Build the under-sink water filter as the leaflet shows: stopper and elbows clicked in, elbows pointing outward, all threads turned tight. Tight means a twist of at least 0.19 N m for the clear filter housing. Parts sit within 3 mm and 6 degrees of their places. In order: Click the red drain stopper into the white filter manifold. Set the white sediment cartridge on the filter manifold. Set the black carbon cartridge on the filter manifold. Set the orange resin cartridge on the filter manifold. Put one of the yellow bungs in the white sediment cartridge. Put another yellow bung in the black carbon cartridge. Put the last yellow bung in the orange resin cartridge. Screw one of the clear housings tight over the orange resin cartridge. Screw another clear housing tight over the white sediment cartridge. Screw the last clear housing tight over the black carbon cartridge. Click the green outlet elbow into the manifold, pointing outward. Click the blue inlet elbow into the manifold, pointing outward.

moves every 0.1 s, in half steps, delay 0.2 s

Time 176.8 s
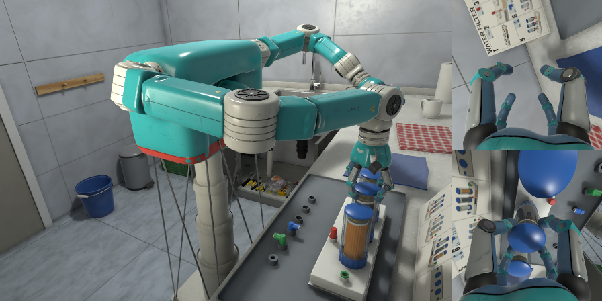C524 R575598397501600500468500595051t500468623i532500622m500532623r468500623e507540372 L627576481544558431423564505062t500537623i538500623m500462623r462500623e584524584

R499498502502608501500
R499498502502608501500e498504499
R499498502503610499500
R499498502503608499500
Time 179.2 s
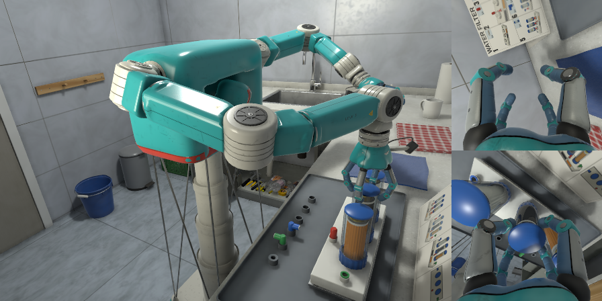C524 R575599397500600501430501429051t500468622i532500623m500532623r468500623e507549373 L627576481543558431423564505062t500537623i538500623m500462623r462500623e584524584

Rt500499500i501500500m500501500r499500500
Rt500498500i502500500m500502500r498500500
Rt500497500i503500500m500503500r497500500
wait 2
R497498501r499500500
R497498501500492500500t500499500i501500500m500501500r499500500
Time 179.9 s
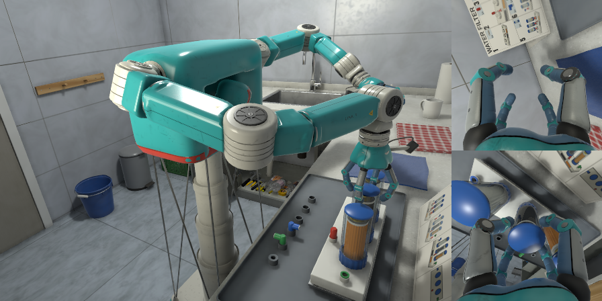C524 R575599397501600501430501429058t500464623i536500623m500536623r464500623e507548373 L627576481543558431423564505062t500537623i538500623m500462623r462500623e584524584

R497498501500470500500i501500500
R499498502498444499500t500498500m500501500r499500500
R499498502498422499500i501500500r499500500
R497496501498406499500e502488496
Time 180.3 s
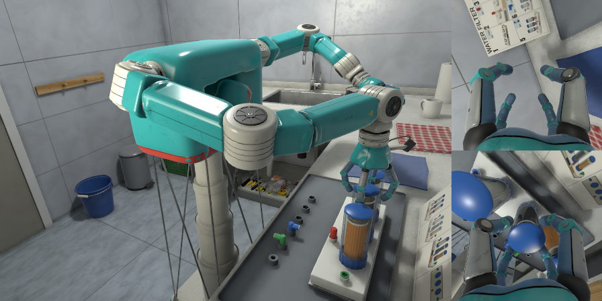C524 R575599397501600501442501418060t500463623i537500623m500537623r463500623e506548373 L627576481543558431423564505062t500537623i538500623m500462623r462500623e584524584

R498496499498400499500
R498498499498398499500
R499498502498398499500
R499496502498400499500e503488499
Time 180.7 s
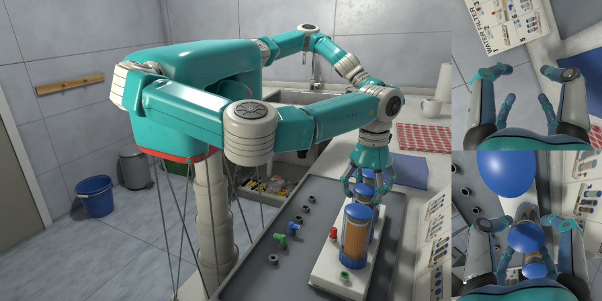C524 R575599397501600500510500400062t500462623i537500623m500537623r463500623e507546373 L627576481543558431423564505062t500537623i538500623m500462623r462500623e584524584

R499496502498400499500
R497498501500400500500
R497498501498398499500
R500498500498398499500
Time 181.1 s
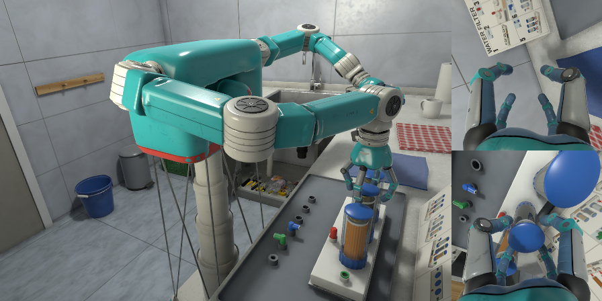C524 R575599397501600500576500435062t500462623i537500623m500537623r463500623e507544372 L627576481544558431423564505062t500537623i538500623m500462623r462500623e584524584

R499496502498398499500
R499496502498400499500e503488499
R497498501498400499500
R497498501498400499500
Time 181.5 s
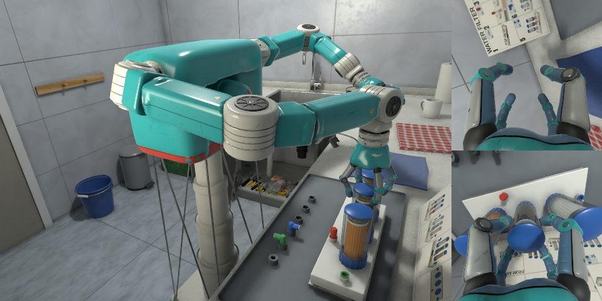C524 R575599397501600501600499507062t500462623i537500623m500537623r463500623e507544372 L627576481543558431423563505062t500537623i538500623m500462623r462500623e584524584

R497496501498400499500
R500496500498398499500
R500498500498398499500
R497498501498400499500e503488499
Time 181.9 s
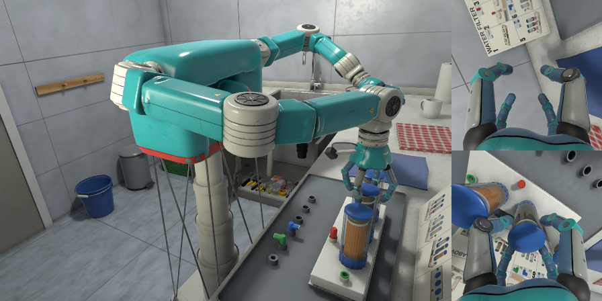C524 R575599397501600501567499574062t500462623i537500623m500537623r463500623e507542372 L627576481543558431423564505062t500537623i538500623m500462623r462500623e584524584

R497496501498400499500
R499496502498398499500
R499498502498400499500
R497498501498400499500
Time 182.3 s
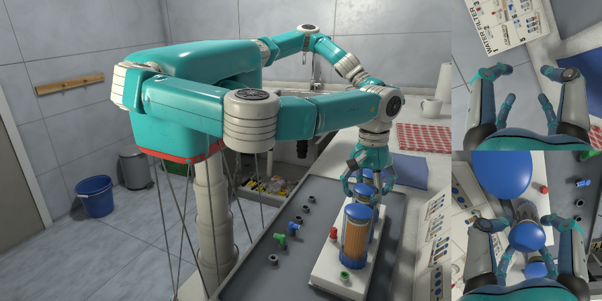C524 R575599397501600501496499600062t500462623i537500623m500537623r463500623e507540371 L627576481543558431423564505062t500537623i538500623m500462623r462500623e584524584

R497498501498400499500
R497498501498398499500
R499496502498398499500
R499496502498408499500e502490501
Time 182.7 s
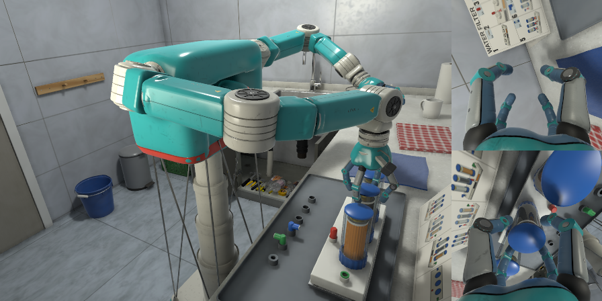C524 R575599397501600501428500569062t500462623i537500623m500537623r463500623e507540372 L627576481544558431423564505062t500537623i538500623m500462623r462500623e584524584

R499498502498426499500
R498496499500448500500
R498498499500474500500
hold
